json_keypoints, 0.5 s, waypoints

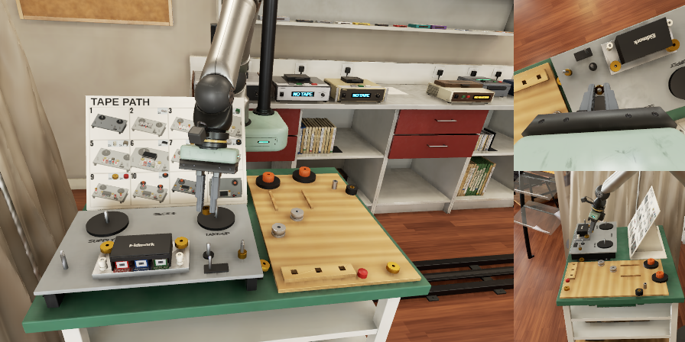R 653 -99 133, 33 -9 -94, -26 -97 0, 16. Base. Camera 1234 -108 509, -88 17 -45, 16 99 5
{"arm": {"points": [612.5, -87.9, 245.3, 657.2, -81.4, 132.6, 647.9, -116.1, 132.7]}, "base": [0.0, 0.0, 0.000]}

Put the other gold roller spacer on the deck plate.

{"arm": {"points": [654.4, -267.6, 245.1, 698.0, -267.0, 132.5, 689.8, -293.4, 132.6]}, "base": [0.0, 0.2, 0.000]}
